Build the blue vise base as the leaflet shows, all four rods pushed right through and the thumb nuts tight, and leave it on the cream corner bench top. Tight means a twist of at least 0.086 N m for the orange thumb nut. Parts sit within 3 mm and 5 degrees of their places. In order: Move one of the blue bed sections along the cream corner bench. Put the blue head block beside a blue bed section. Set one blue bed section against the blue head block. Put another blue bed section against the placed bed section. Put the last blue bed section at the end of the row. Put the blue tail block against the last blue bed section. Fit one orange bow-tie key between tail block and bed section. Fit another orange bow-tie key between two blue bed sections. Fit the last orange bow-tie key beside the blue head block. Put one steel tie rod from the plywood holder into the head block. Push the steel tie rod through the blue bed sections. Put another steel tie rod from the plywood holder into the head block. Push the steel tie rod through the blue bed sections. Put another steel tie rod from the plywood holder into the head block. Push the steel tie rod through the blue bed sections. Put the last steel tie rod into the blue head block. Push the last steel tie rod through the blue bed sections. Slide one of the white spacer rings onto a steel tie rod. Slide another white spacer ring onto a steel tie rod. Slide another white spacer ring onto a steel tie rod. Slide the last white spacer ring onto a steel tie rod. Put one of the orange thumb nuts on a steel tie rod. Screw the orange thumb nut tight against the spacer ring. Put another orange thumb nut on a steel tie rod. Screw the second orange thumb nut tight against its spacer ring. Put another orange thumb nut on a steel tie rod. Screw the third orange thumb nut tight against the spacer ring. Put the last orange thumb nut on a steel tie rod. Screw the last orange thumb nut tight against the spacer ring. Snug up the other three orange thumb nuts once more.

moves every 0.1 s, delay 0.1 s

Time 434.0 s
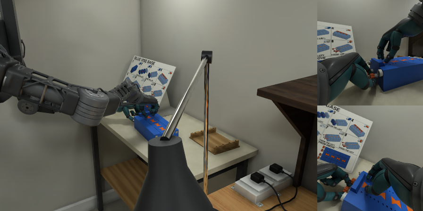C520 R487632574505594533585479549022t514528625i524564625m506564625r490540566e446579457 L476644584564566460423551462005t516467624i517441625m507455563r490457556e336624596

Rt498491501 L497502498504501492500t501482494i502518493
R498518497t501501500
R497517497t500504499 L499504496
R497516498t500506499 Lt501493500i499505500m499502510r500503510
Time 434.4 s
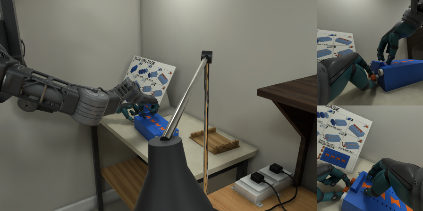C520 R487631574504595532585480549026t514523625i524564625m506564625r490540566e446579457 L475644585568562462427559464008t514470624i517440625m507454564r490457556e335623599

R498515498t501506499 Lt501497500i498501500
Lt502489497i500510497m499501507r500501506
R500512499 Lt501494499i499510498m499499504r500500502
R499512500 Lt501494500m499499502r500500501
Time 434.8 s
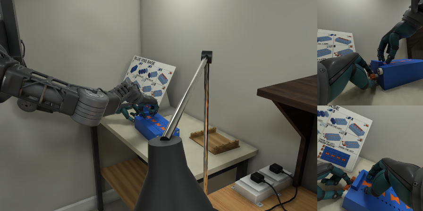C520 R487632573504595532585480548020t516529624i524564625m506564625r490540566e446579456 L475644585568562461427558465008t514469625i517436627m507458572r490459565e335623599

R498512500t499501501
R499513500t499500501 Lt501493499i500513498
R499513500t499500501 Lt501492499
Rt498500501 Lt501502499i499506498
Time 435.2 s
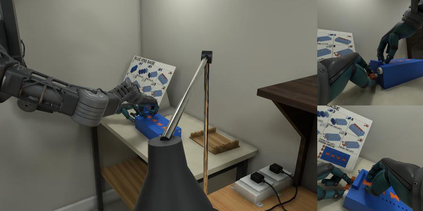C520 R487632573504595532585480548019t516531624i524564625m506564625r490540566e446579456 L475645584568562461427558465006t514467625i517433628m507459572r490460566e335623599

L499501500t501507499i498499497
Rt498498501 L498500500t501507499
Rt498498501 L496500502
R498514499 L496500503
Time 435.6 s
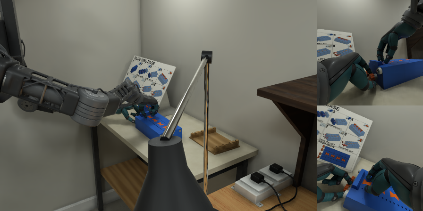C520 R487632574504595532585480549018t516531624i524564625m506564625r490540566e446579456 L475644584568562461427558465015t515474624i516433626m507455576r490460566e335623599

Rt497497501 L496501504
L496501504499499501500
Rt497496501 L496500506498497503500
Rt497495501 L497499507497495507500
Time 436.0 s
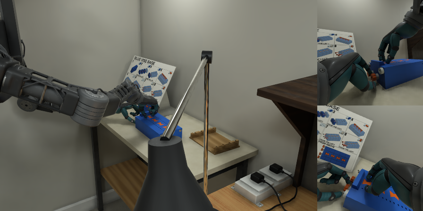C520 R487632574504595532585480549018t516531624i524564625m506564625r490540566e446579456 L475644586568562461427557463015t515474624i516433625m507455576r490460566e334622600

R498514499t497495502 L502498508492496516500
Rt497494502 L508497508487498524500e525503485
Rt497493502 L512497509485499528500e535495506
Rt496492501 L512498511484499529500
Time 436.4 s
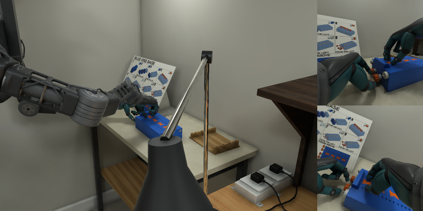C520 R487632574504595532585480549017t516532624i524564625m506564625r490540566e446579456 L476644588552572455417531454015t515474624i516434625m507456575r490460566e339625591

Rt496492501 L511500509484500529500i499499500
Rt496492501 L510500507484500529500
L510500508484500530500
Rt497491502 L511500507485501528500
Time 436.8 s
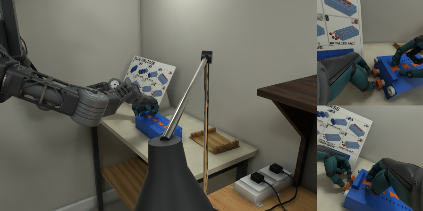C520 R487632574504595532585479549018t515532624i524564625m506564625r490540566e446579457 L481644592516574434415476453015t515474624i516432625m506456574r490460566e363617598

L511502503489501521500
Rt497491502 L509505498494500513500e526482507
Rt496491501 L505505495e512490506
L503503493e504495504
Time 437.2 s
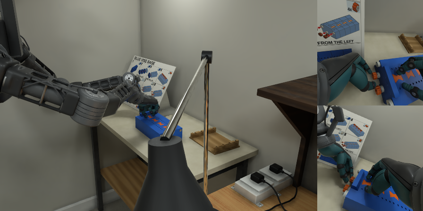C520 R487632574505595532585479548019t515531624i524564625m506564625r490540566e446579457 L485644591500568426423453457015t515474624i516432625m507457574r490460566e376609601

L502502493e502498501
Rt496490502 L502501495
R497515498 L501501496
Rt497489502
